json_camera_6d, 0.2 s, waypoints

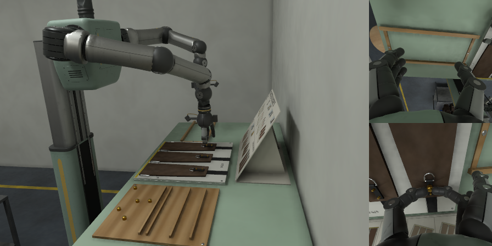R 103 90 1372, 8 95 30, 22 -31 92, 7, tips 0 -14 129, 23 86 140, 0 10 131, -23 86 140. L 97 -95 1613, 6 96 27, -22 27 -94, 105, tips 0 62 145, 23 -60 147, 0 -61 146, -23 -61 146. Base. Camera 505, -6 -96 -28
{"right": {"position": [0.103, 0.090, 1.372], "rotation": [-0.971, 0.003, 0.237, 0.224, -0.312, 0.923], "gripper": 0.007, "thumb": [0.000, -0.014, 0.129], "index": [0.023, 0.086, 0.140], "middle": [0.000, 0.010, 0.131], "ring": [-0.023, 0.086, 0.140]}, "left": {"position": [0.097, -0.095, 1.613], "rotation": [0.973, 0.003, -0.230, -0.222, 0.272, -0.936], "gripper": 0.105, "thumb": [0.000, 0.062, 0.145], "index": [0.023, -0.060, 0.147], "middle": [0.000, -0.061, 0.146], "ring": [-0.023, -0.061, 0.146]}, "base": [0.000, 0.000, 0.000]}

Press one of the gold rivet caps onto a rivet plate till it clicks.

{"right": {"position": [0.103, 0.093, 1.374], "rotation": [-0.971, 0.006, 0.238, 0.224, -0.311, 0.924], "gripper": 0.000, "thumb": [0.000, -0.012, 0.127], "index": [0.023, 0.086, 0.141], "middle": [0.000, 0.007, 0.129], "ring": [-0.023, 0.086, 0.140]}, "left": {"position": [0.097, -0.095, 1.613], "rotation": [0.973, 0.003, -0.230, -0.222, 0.272, -0.936], "gripper": 0.106, "thumb": [0.000, 0.063, 0.145], "index": [0.023, -0.061, 0.147], "middle": [0.000, -0.061, 0.146], "ring": [-0.023, -0.061, 0.146]}, "base": [0.000, 0.000, 0.000]}
